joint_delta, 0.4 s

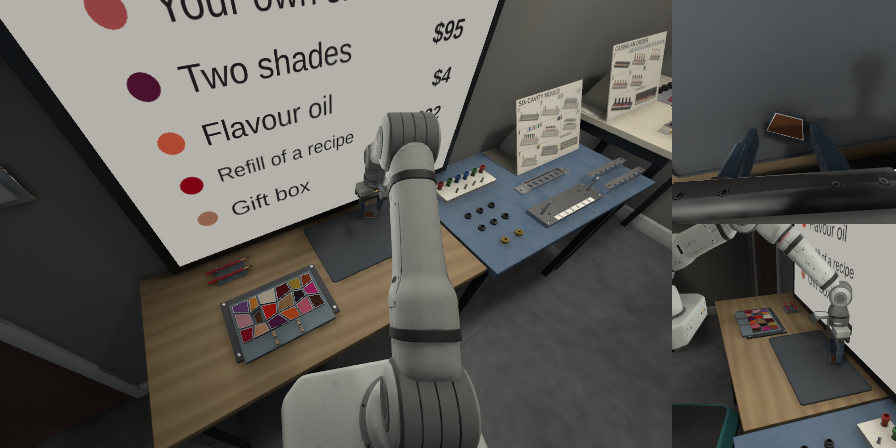R joints 10 58 77 0 45 -20, 701 -110 41, 0 0 -100, -18 98 0, 56. Torso joints 484. Base. Camera 2 137 774, 66 -11 -74, -17 -99 0

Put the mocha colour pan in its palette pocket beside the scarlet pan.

R500513497500490500500 B500500500
